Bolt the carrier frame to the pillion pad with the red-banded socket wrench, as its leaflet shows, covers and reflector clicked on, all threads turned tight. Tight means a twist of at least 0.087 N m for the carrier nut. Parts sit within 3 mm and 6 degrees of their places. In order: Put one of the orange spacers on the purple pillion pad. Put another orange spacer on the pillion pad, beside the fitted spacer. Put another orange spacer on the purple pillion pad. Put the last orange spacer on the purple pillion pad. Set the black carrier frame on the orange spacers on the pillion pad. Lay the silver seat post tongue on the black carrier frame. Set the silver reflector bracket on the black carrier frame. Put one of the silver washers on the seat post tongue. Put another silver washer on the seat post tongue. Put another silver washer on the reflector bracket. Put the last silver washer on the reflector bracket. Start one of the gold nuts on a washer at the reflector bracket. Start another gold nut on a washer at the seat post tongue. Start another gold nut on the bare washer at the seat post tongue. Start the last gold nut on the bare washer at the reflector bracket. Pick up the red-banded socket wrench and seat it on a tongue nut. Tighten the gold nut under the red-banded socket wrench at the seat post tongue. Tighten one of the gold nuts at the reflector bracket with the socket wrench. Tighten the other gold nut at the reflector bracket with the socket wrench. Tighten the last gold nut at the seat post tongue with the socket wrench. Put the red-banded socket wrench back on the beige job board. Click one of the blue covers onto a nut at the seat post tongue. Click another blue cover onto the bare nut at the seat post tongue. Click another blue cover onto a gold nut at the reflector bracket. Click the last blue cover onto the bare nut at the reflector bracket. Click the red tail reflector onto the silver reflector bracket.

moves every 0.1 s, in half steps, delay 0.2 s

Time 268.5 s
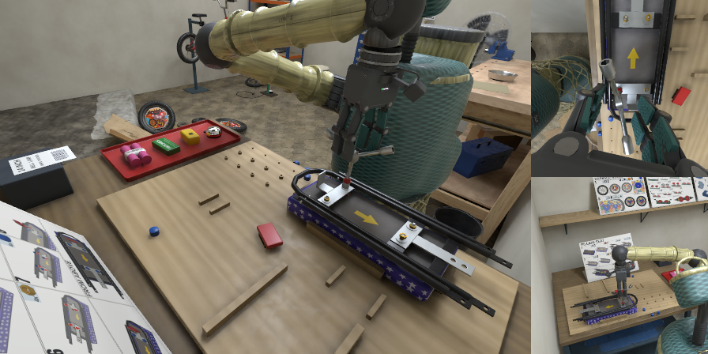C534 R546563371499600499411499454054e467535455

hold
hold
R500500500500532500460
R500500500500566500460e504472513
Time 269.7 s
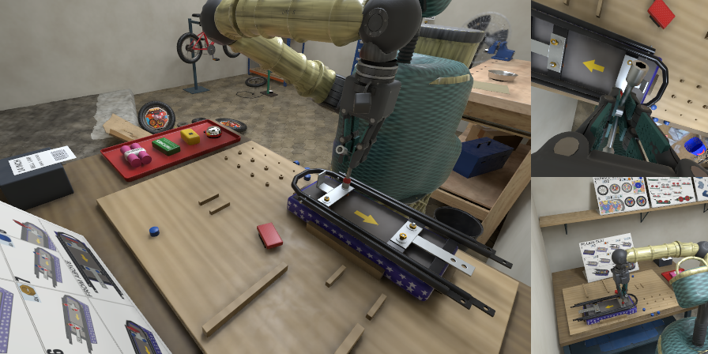C534 R546566371499600500435500576011e471519463

R500498500500608500500e527450522
R500498500500606502500
R500498500500608502500e537440523
R502498500498610502500e537444521
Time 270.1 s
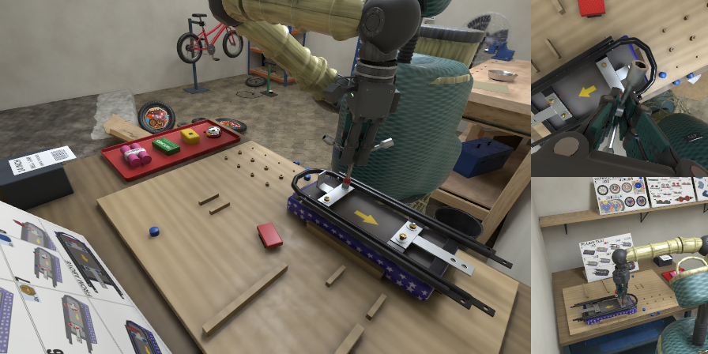C534 R546566371500600500512500599011e476508468

R500498498498612500500
R500498498500612500500e551438523
R500498500500612502500e556440522
R500498500500612502500
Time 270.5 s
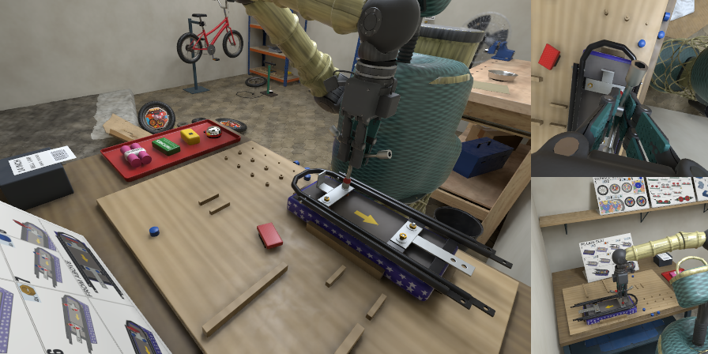C534 R546566371500600500583500556011e485495473

R500496500498614502500e566440519
R500496500498612502500
R500498500500612500500e578442517
R500498500500612500500
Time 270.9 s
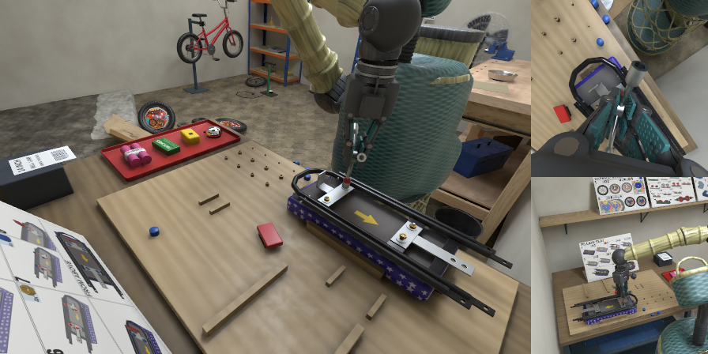C534 R546566371500600499596500473011e498482477

R500498498500612500500e589448512
R502496500500612502500e592454509
R500498500500612502500
R500498500498612500500
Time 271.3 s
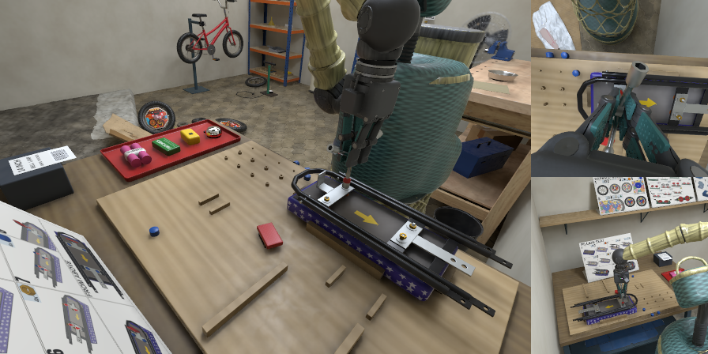C534 R546566371500600500542500409011e517469480

R500498498498602500500e572476504
R500498498500586502500e522494501
R498498500500560502500e496502501
R498498500498526500500
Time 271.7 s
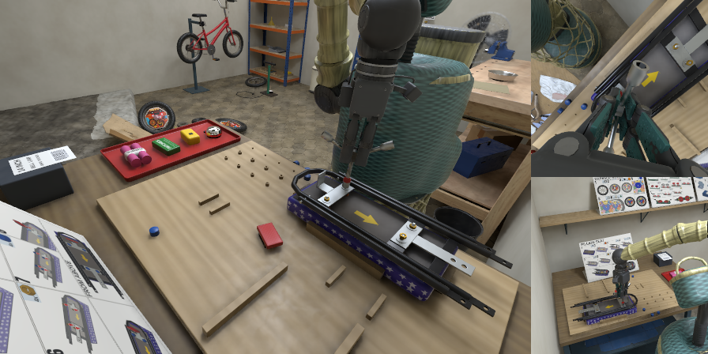C534 R547566371500600500463500407011e537462481

R500498500
hold
hold
hold
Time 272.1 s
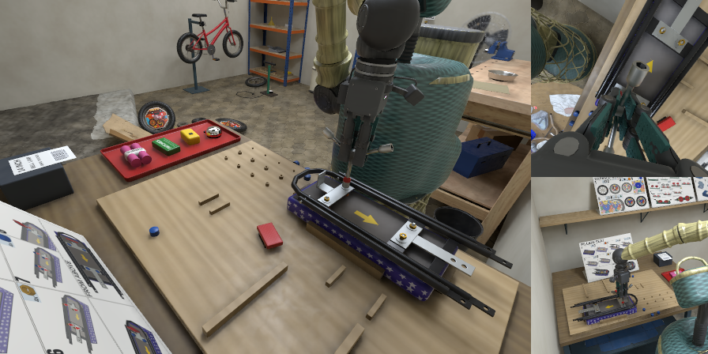C534 R546566371500600499446500416011e536462481

R500500500500500502540
R500500500500500502540
R500500500500500500540
R500500500
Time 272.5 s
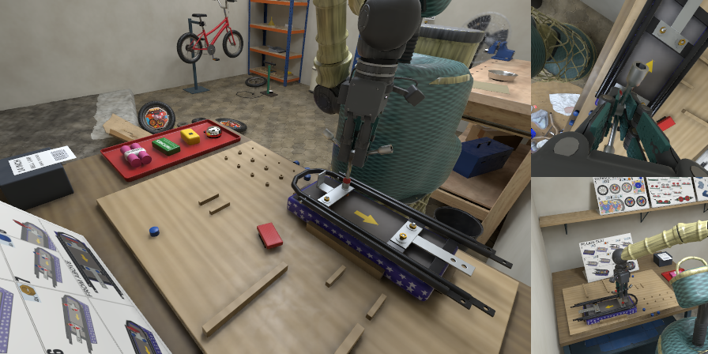C534 R546566371499600499446499416014e536462481

hold
hold
R502496500500498500500
R500478500500488500500
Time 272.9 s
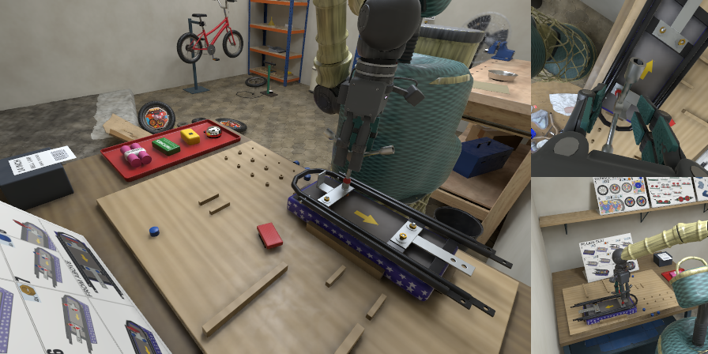C534 R546566371499600500446499416053e536462481

R500458500500474500500
R502450502500450500500e451510515
R502454502500426500500e428520510
R498466500502406500500e417530501
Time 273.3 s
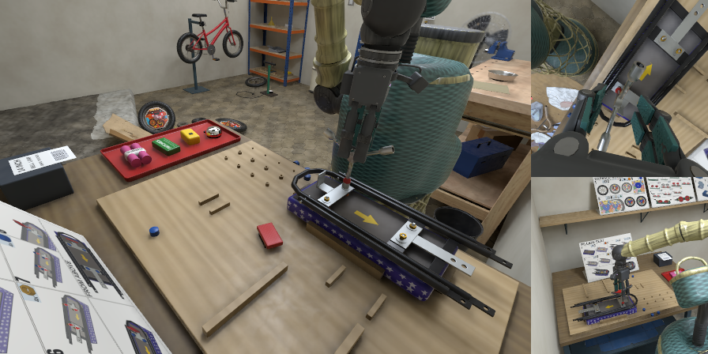C534 R547560371499600499460499408053e534462483

R498478498502396500500e412540494
R500490498502394500500e413546488
R500498500500392500500e415550484
R502502500500392500500
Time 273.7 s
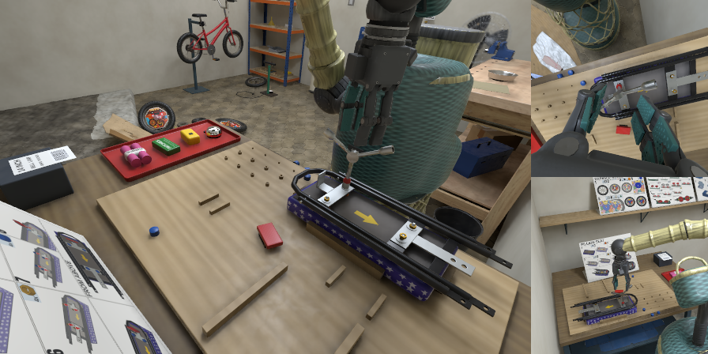C534 R547553371499600499521500402053e517468484

R500502500502392500500e428554478
R502502500502392500500
R500502500502392500500e437558475
R502500500502392500500
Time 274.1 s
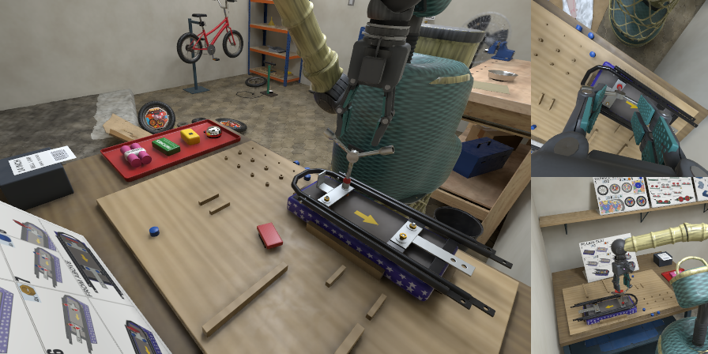C534 R546553371499600499592501460053e499479480

R500500500502394500500e447560474
R500502500500394500500
R500502500500392498500e455560474
R502500500502392500500e460560470
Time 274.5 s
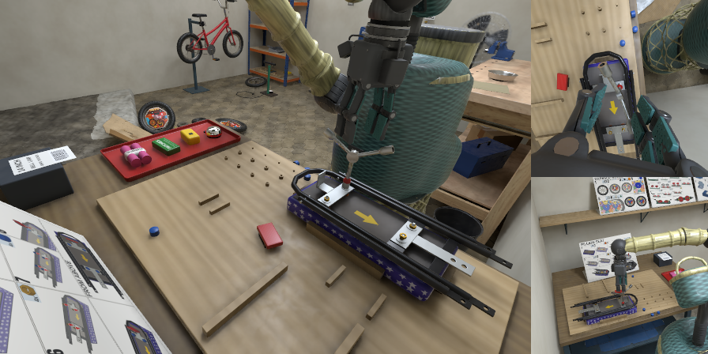C534 R546553371499600500591501541053e487492474

R502502500502392500500
R502502500502392500500e470556472
R502500500500392500500
R500502498500392500500e476556470
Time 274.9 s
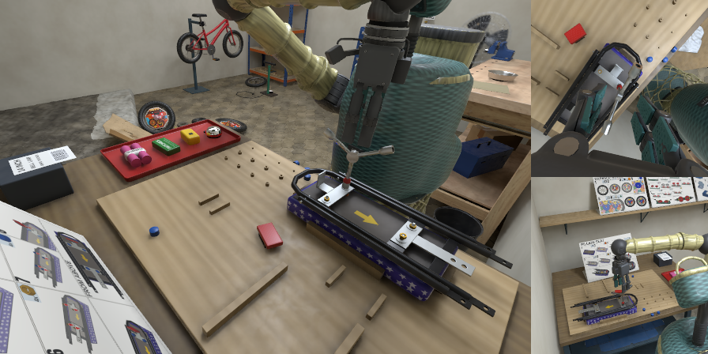C534 R546553371499600499531501595053e478505469

R502500500502392500500
R502502500502390500500e482556469
R500500500500390500500
R498502500502392500500e486554472
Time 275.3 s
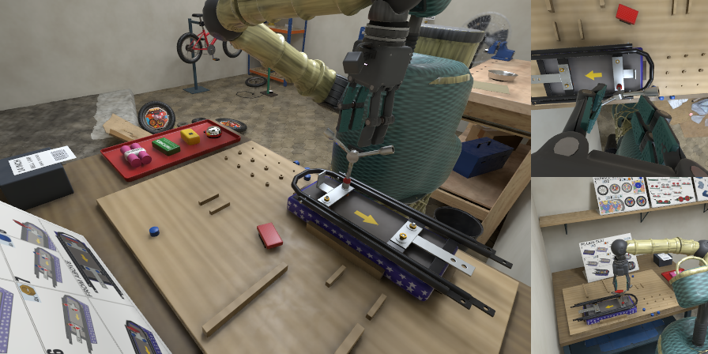C534 R546553371499600499451500587053e473517462

R502500500502394500500e488554470
R502502498500394498500e492552471
R502502500500396500500
R500504502502404500500e500498502
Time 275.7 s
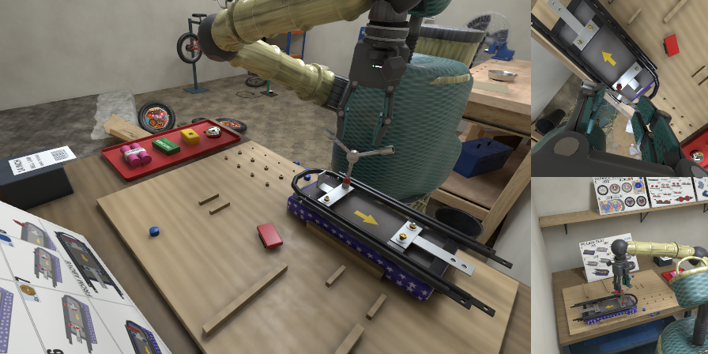C534 R546553371499600499403499522053e469529456

R502508500502418500500e503468519
R502526500500450500500e496488514
R498550500500482500500e490518503
R498558498e488528498
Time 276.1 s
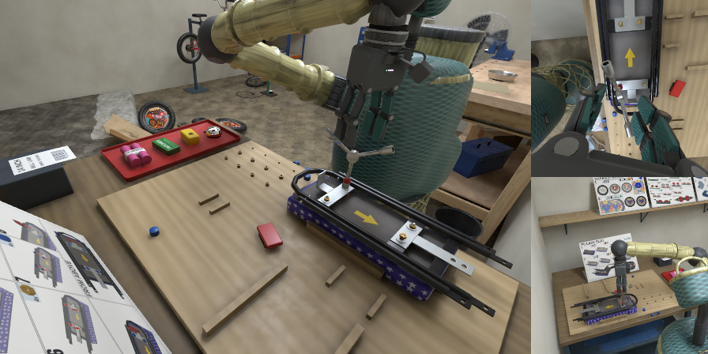C534 R547554371499600500410499457053e469530455

R500548500e490526499
R502526500
R500510500
hold
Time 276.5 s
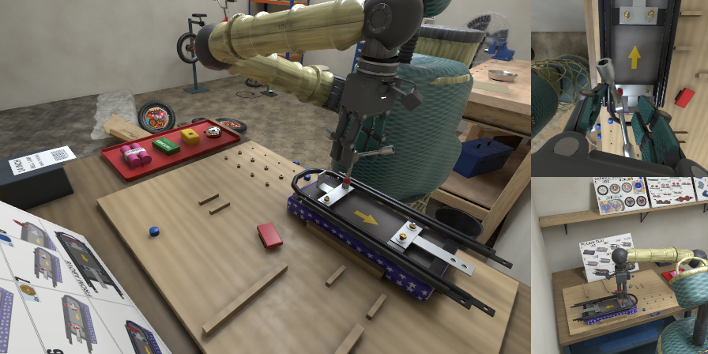C534 R546566371499600500412499453053e467535455

hold
R500498500500532500460
R500498500500564500460e504470515
R502498500498586500460e506464517
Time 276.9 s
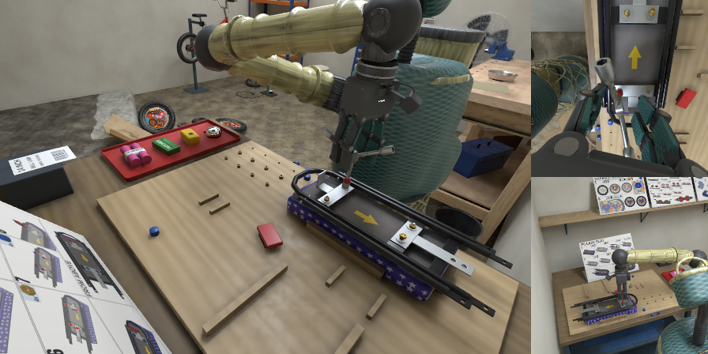C534 R546566371499600500410499457053e467536455

R500500500498600500471e509458519
R500498500500606500500
R500498498500608502500e517446523
R502498498500608502500
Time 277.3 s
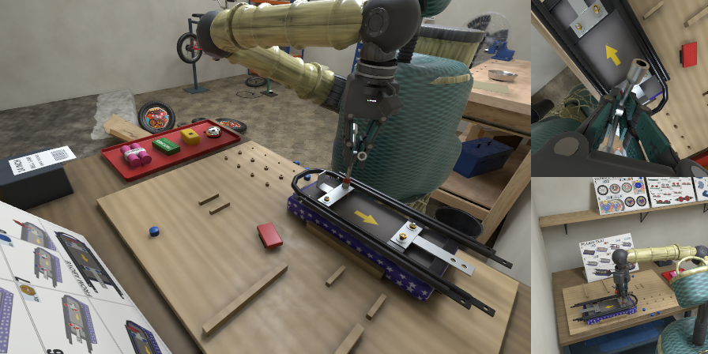C534 R546566371500600499403500524011e468528459

R500498500500608500500e521448523
R500498500498606502500e521450523
R500498500498606502500
R500498500500608500500e531442523
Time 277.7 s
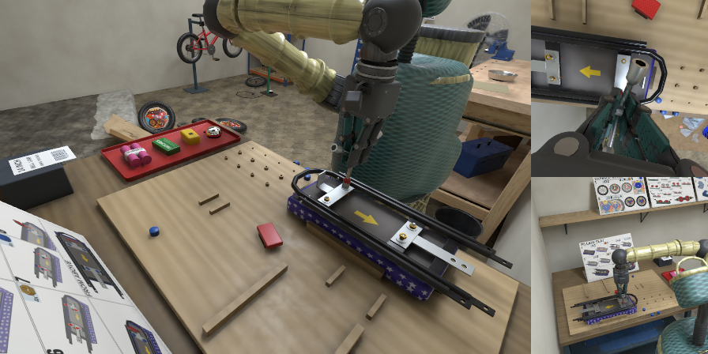C534 R546566371500600500452500588011e472516464

R500496500500610500500e533444521
R500496500500612502500e539442522
R502496500500614502500
R502498500498612502500e549438523
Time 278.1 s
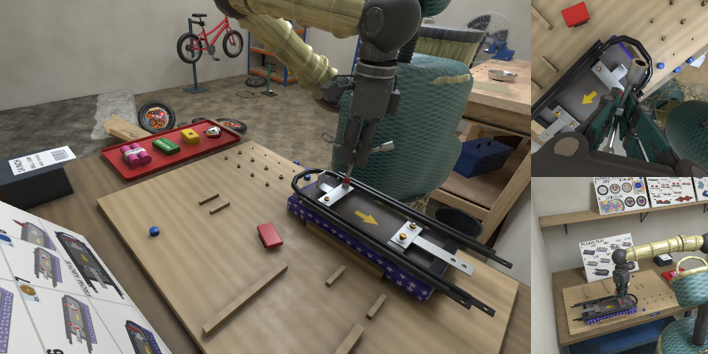C534 R546566371500600500533500594011e479503469

R500498500498612500500
R498498500498612500500e556440522
R500496500500612500500
R500496500500612500500e570442518
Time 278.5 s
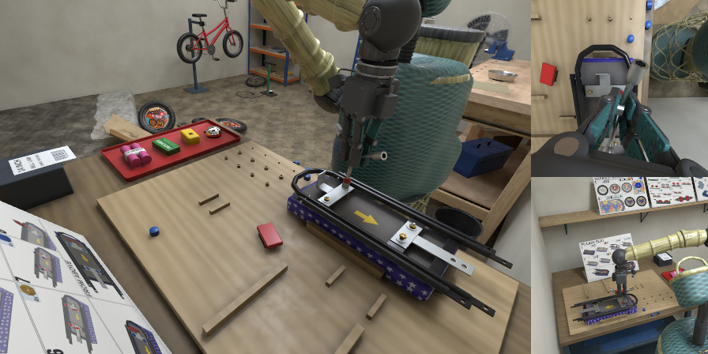C534 R546566371500600500594500535011e490490474

R500496500500612502500
R500498500500612502500e581444513
R502498498500612502500
R500498498498612500500e591450511
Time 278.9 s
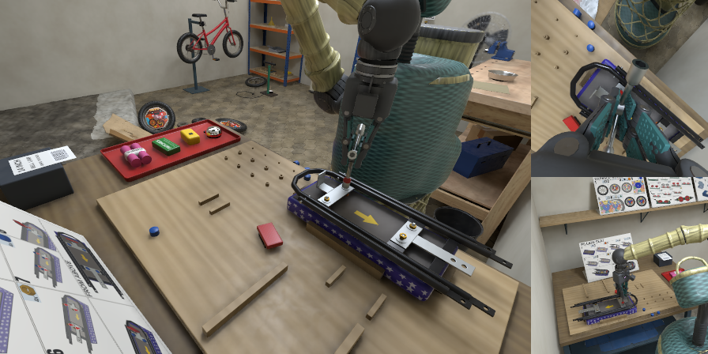C534 R546566371500600500587500452011e505476479

R500498500498612500500
R500498500498612500500e602460506
R502498500500612500500
R502496500500602500500e567480499
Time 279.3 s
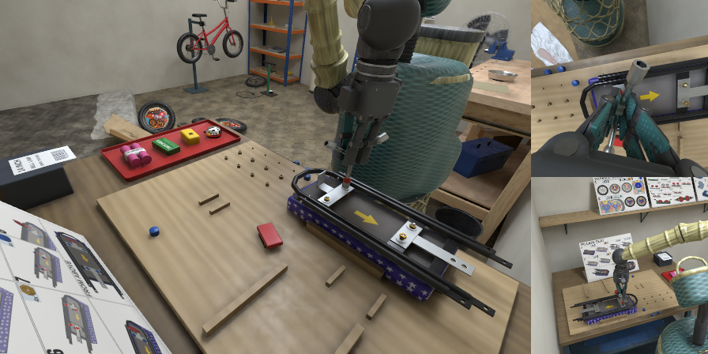C534 R546566371500600499520499402011e525465481

R502496498500584502500e508498501
R496500499500556500500e494502501
hold
hold
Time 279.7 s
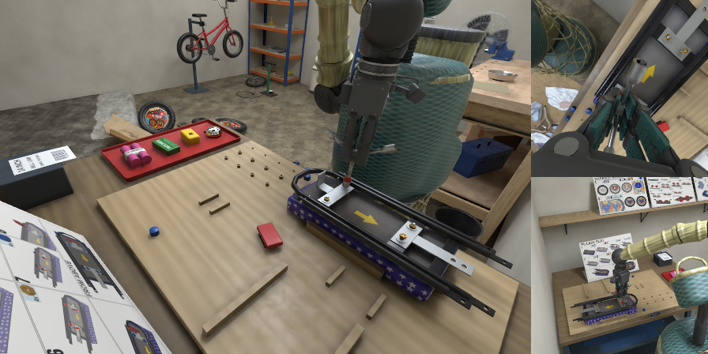C534 R547566371499600500456499410011e539461481

R502500500500500502500
hold
R500498500498500500540
R500498500500500500540
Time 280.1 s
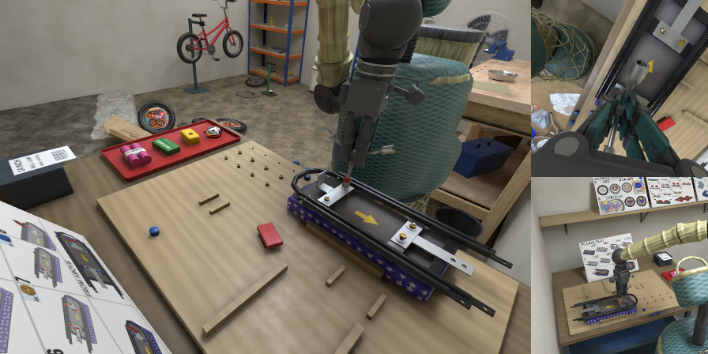C534 R546566371499600500446499416011e539461481

R500498500500500500540
R502500498500500500531
hold
hold
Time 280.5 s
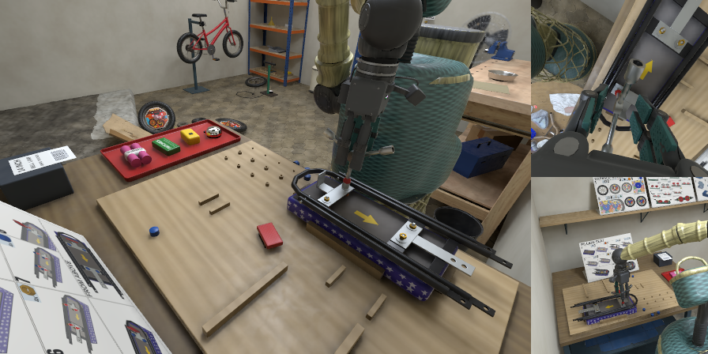C534 R546566371499600500446499416048e539461481

hold
R500488500500492500500
R500466502500482500500e478502515
R500452502500460500500e457506518
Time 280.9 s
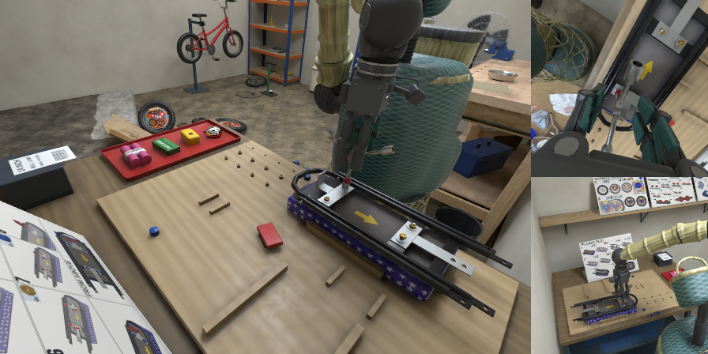C534 R547566371499600500447499415054e539461481

R500450502500434500500e438514513
R500460500502412500500e422524507
R500474500502400500500e411536498
R500486500502394500500e408542491
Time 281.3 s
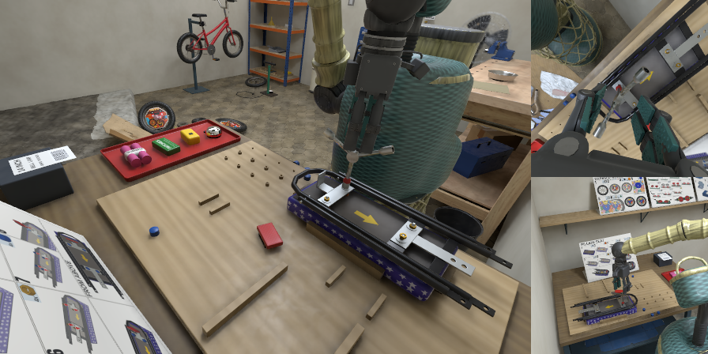C534 R547555371499600499483499401054e530462484

R500494500500392500500e413546486
R502500500500392500500
R500502500502392500500e424554479
R500502500502392500500
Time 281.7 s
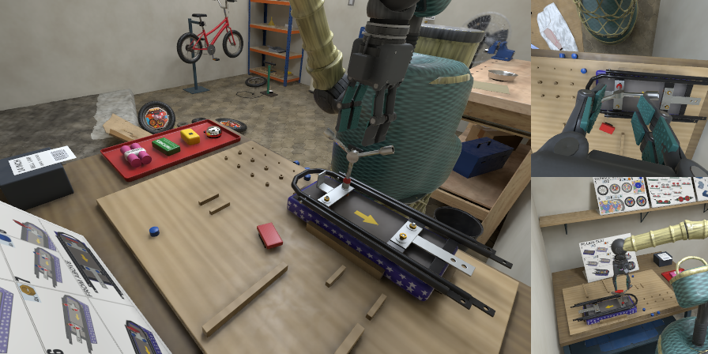C534 R547552371499600499561500421054e511471483

R500502498502392500500e433558474
R502500500502392500500
R502502500502394500500e443558474
R502502500500392498500
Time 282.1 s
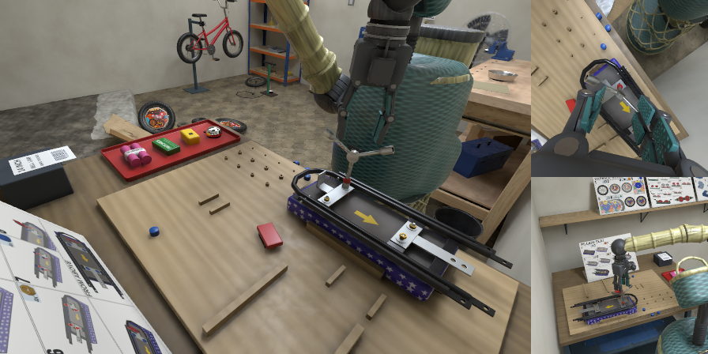C534 R546553371499600499598501482054e495483478

R500502500500392498500e453558473
R500500500502392500500e459558472
R502500500502392500500e464558471
R502502498500392500500
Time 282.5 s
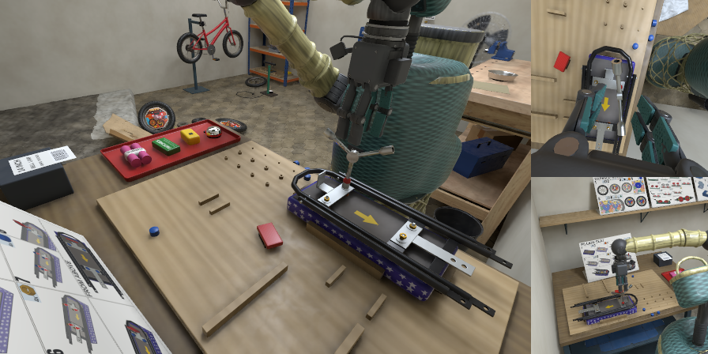C534 R546553371499600499573501569054e484496473

R500502500500392500500e470556472
R502500500502392500500e472560468
R502502498502392500500
R502502500500392500500e480554471
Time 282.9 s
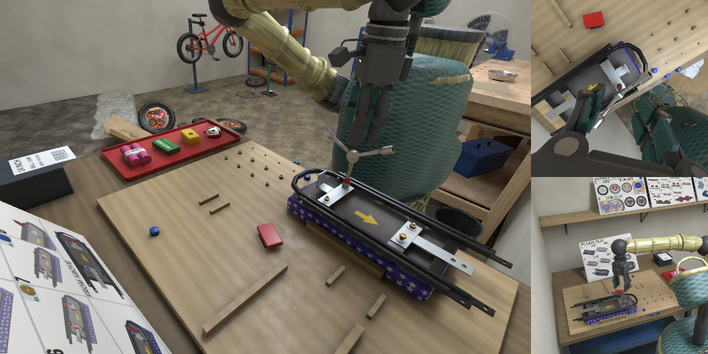C534 R546553371499600499498501600054e476509467

R502500502500392500500
R498500500502392500500e484554471
R500500500502392500500
R500502498502392500500e490552472
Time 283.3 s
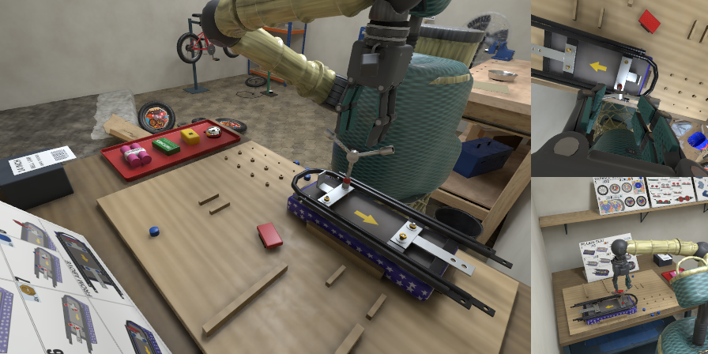C534 R546553371499600499425500566054e471520460

R502500500500396500500e492552471
R502504500500402498500e495522489
R500506500502410500500e504472517
R500518502500434500500e501474518
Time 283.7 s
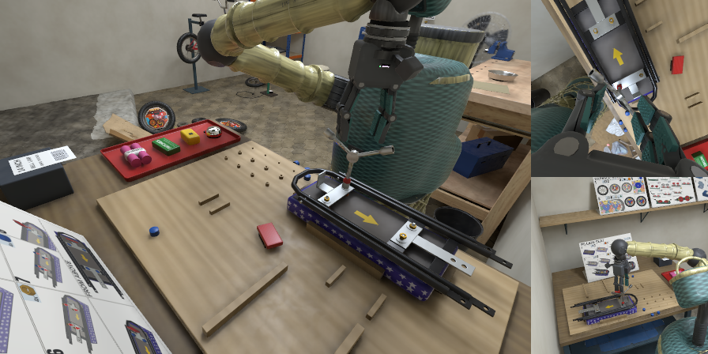C534 R547553371499600499400499491054e469532454

R502542500500470500500e491508507
R498558498e488526498
R500554498e488528498
R502536502
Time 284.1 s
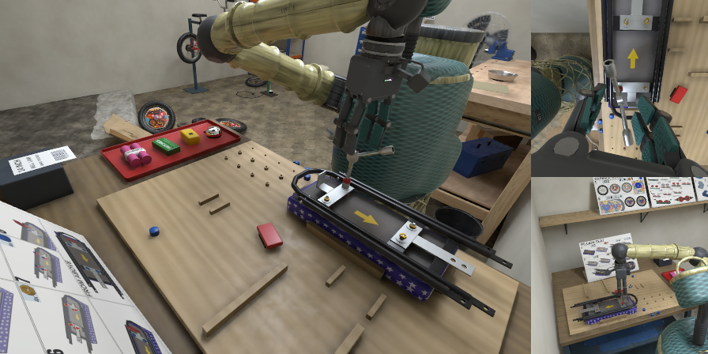C534 R546560371499600500412499453054e468530456

hold
hold
hold
R500500498
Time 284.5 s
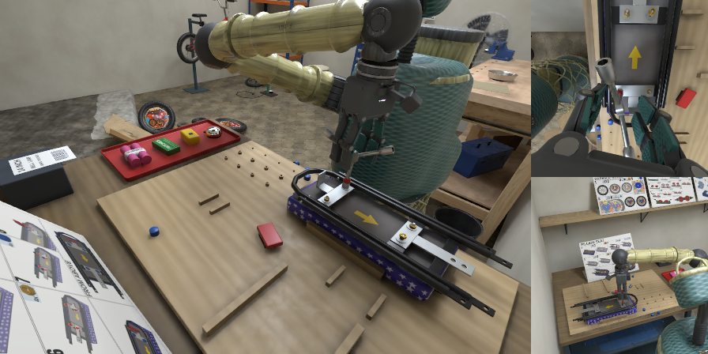C534 R546566371499600500411499454054e467534456

hold
R500500498
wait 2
R500500500500530500460
R500500500500564500460e504472513
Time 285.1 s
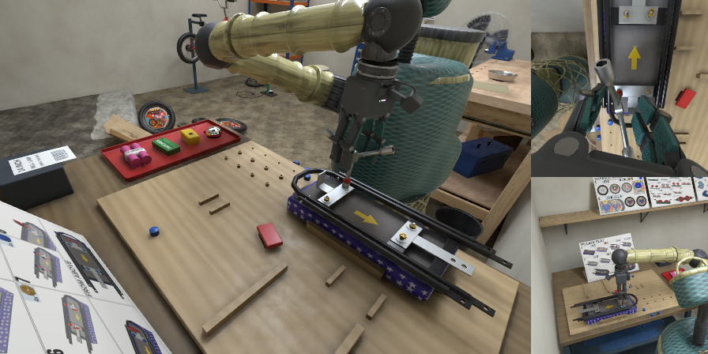C534 R546566370499600500411499454054e467534456

R500498500500588500460e508464517
R500500500498600500490e511456522
R500500500498606502494e513452522
R500498500500608500500
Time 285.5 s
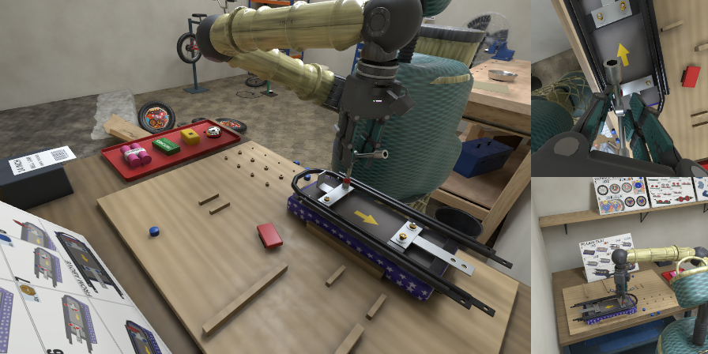C534 R547566370499600500401499485029e468529458

R500500500500606500500e519446523
R500498500500606500497e521450521
R500498500500608500500e525448522
R502498500498608502500e529444522
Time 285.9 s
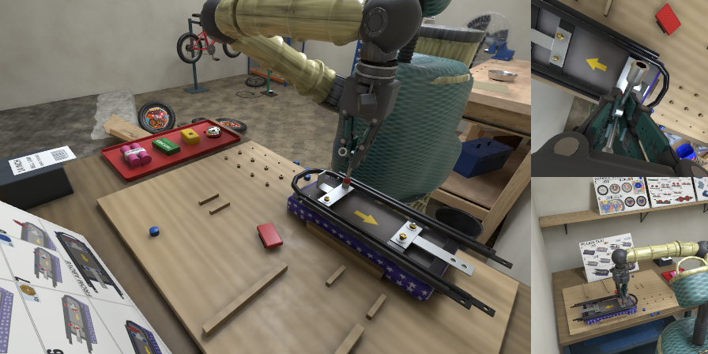C534 R546566370499600500428500569011e472517463

R502498500498608502500
R500498500500610500500e535442523
R500498498500612500500
R500498498500612500500e543440522
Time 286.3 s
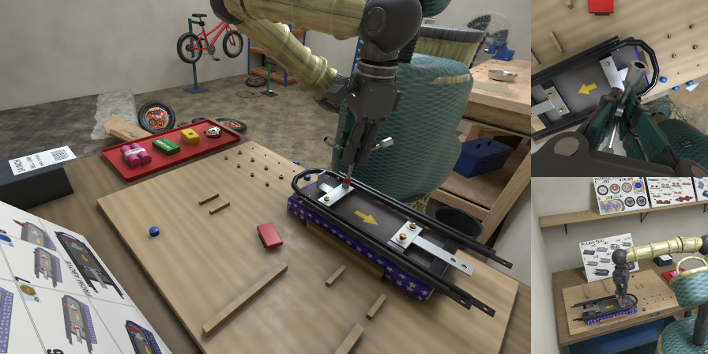C534 R546566371499600499502501600011e478505469

R500498500498612502500e545442522
R500498500498612502500
R500498500498612502500e559440522
R500498498500612502500
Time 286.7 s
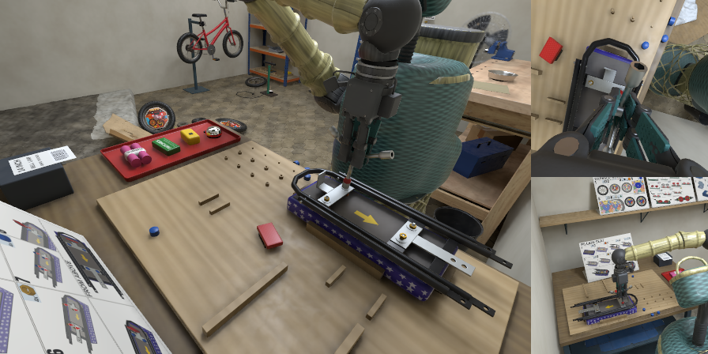C534 R546566370500600500578500563011e487492473

R500498498500612500500e572442518
R500496500498612500500
R500496500498612502500e583444516
R502496500500612502500
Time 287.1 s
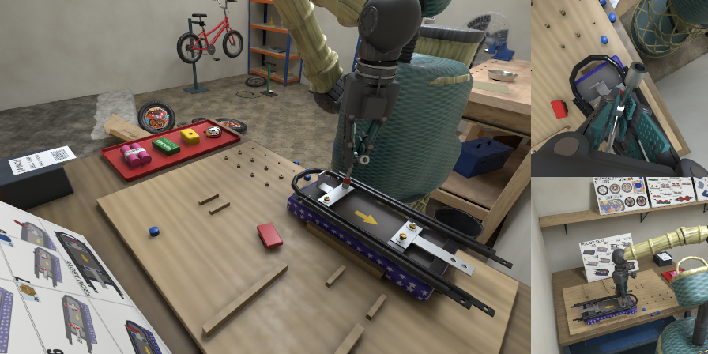C534 R546566370500600500598500482011e502479477

R502498498500612500500e594452509
R502498500498612500500
R500498500498610500500e604462504
R500498498498612500500e605468501
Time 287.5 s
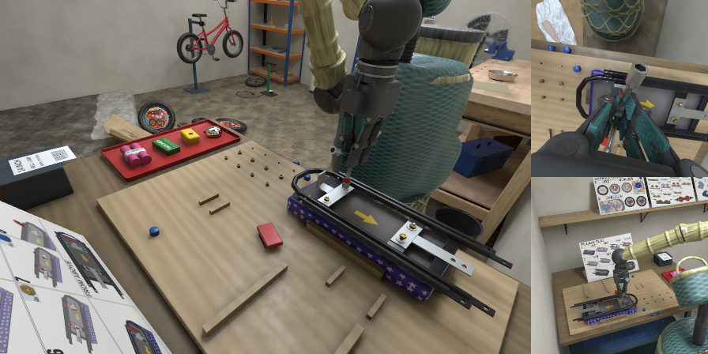C534 R546566370500600500550500413011e521467480

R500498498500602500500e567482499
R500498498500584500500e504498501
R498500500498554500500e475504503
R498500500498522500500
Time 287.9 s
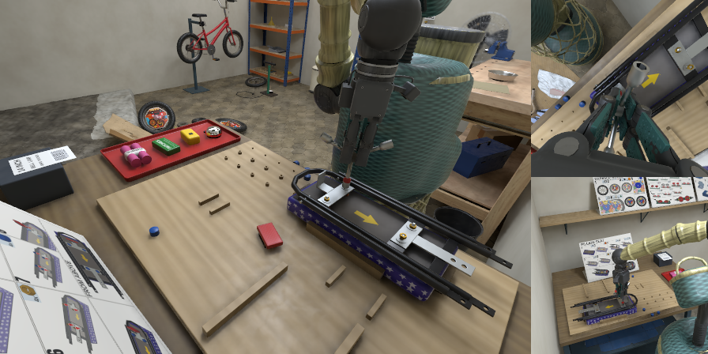C534 R547566371500600500469500405011e541461480

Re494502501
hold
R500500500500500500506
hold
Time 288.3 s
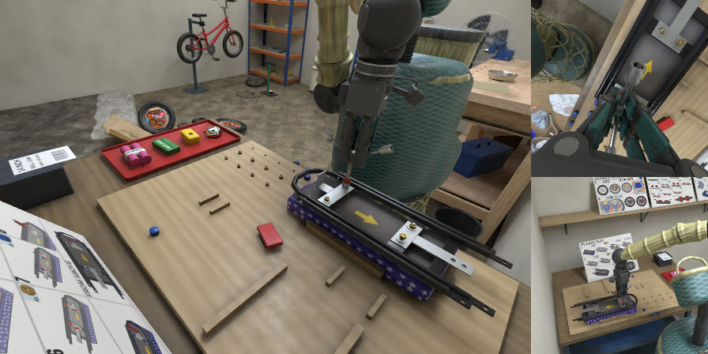C534 R546566370500600499446499416013e538461481

R500498500500500502540
R500498500500500502540
R500500500500500500531
hold
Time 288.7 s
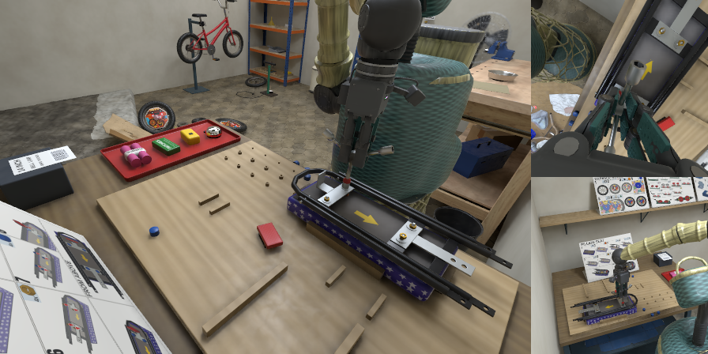C534 R546566370499600499446499416024e539461481

hold
R502486500500492500500
R502466500500482500500e480502513
R500452502500460500500e459506517
